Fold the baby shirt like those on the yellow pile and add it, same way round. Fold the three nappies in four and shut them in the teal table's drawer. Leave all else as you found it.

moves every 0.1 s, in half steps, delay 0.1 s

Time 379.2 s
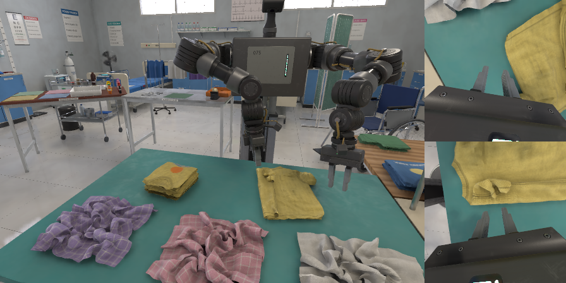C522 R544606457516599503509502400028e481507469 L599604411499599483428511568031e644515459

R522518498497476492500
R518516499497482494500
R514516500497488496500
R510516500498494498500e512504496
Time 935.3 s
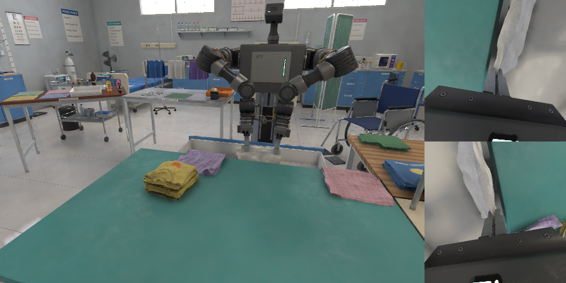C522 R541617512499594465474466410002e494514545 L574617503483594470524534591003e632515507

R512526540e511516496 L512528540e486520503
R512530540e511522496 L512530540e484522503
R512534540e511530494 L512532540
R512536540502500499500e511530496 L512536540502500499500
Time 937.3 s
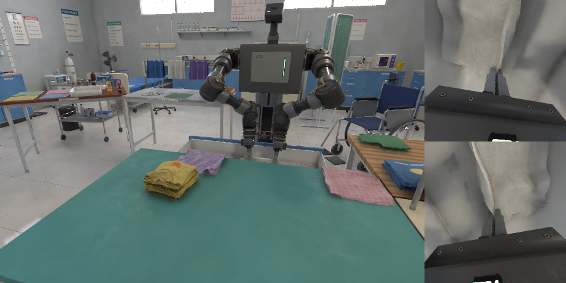C522 R551649547501596473473474407002e499549549 L583649538485596478525525593003e630550513

R504522520504500499500 L505522521504500499500e503522508
R503518516 L503518516e501514504
R503514514504500499500 L502514512503500501500
R503508508
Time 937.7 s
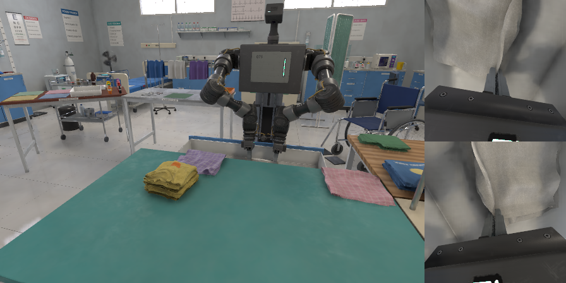C522 R552653551502597475472476407002e499553550 L584653542486597480525523594003e631554514

hold
hold
L500500500
hold
R500500500501500502510 L501500502500500500510
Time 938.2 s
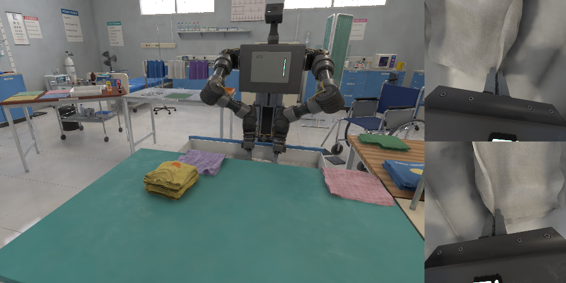C522 R552654551503597476472478407002e499553550 L585654542485597481525523594003e631555514

R500500500501500502505 L500500500500500500505
R500500500500500500505 L500500500500500500509
hold
hold
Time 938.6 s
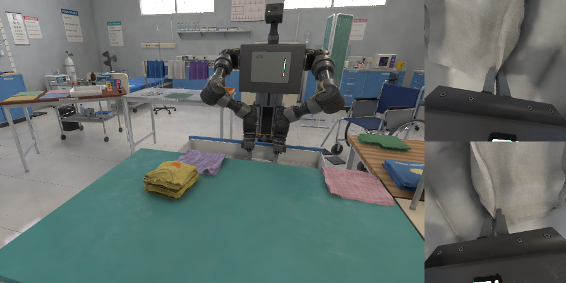C522 R552654551502597476472478407005e500553550 L585654542485597481525523594011e631555514

hold
hold
hold
R501500502502500499507 L501500502504500499507
R501498504506498498500 L501500504508500497500
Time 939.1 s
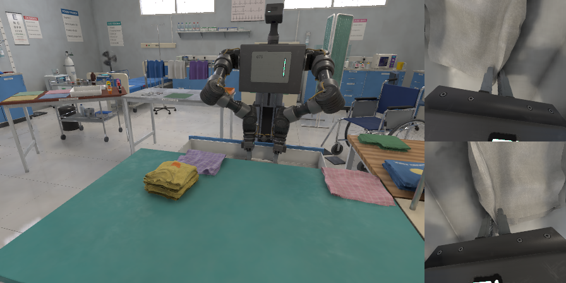C522 R552654551502597476472478407018e499553550 L585654542485597481525523594019e631555514

R502498506511498496503 L502500506513502496503
R503500508518498496500 L503500509517502494500
R502500512521500495500 L504500511521502493500
R504500513523500494500 L503500516523500494500
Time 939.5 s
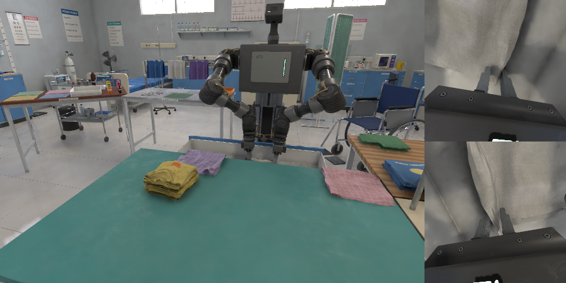C522 R553654553505599484473486405022e498553551 L585654544488599489527514595022e632554514

R505500515523500492500 L503500516523500494500
R506502517523498492500 L504502520523500494500
R504504520525498494500 L507502521525502492500
R505504521525498494500 L507504521525502494500
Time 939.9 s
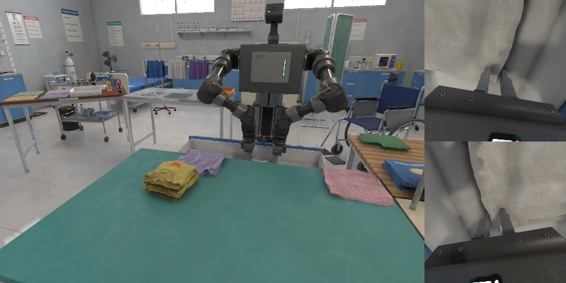C522 R554654556509600499473501404022e495552551 L586654547492600504527498596022e635553513

R505504521523500494500 L507504521523502494500
R507504521521500493500 L506504519521500495500e500500500
R506502517517500494500 L504502518517500494500
R504502513513498496500 L502502512513500496500
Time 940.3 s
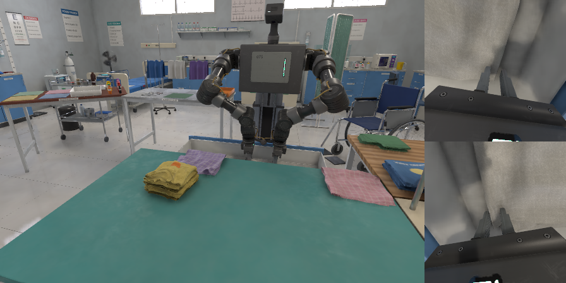C522 R555655560513598514474517405022e494553552 L587655550496598519527483595022e636554513

R501502510509500497500 L501502510
L502500506504500499500
L503500501
hold
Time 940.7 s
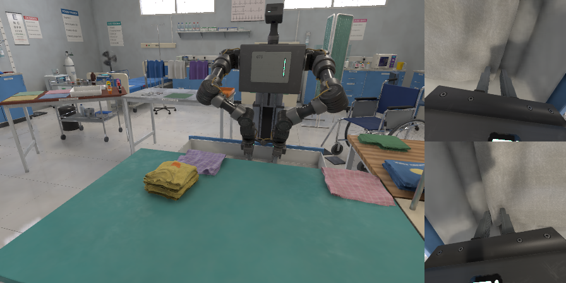C522 R555655561515597519474522406022e494554552 L587655552498597524527478594022e635554513

hold
R500494500 L500494500
R500486500498500501503 L500486500
R500476500e501478491 L499476498498500501500
R500470500496500501500 L499468498498500501503
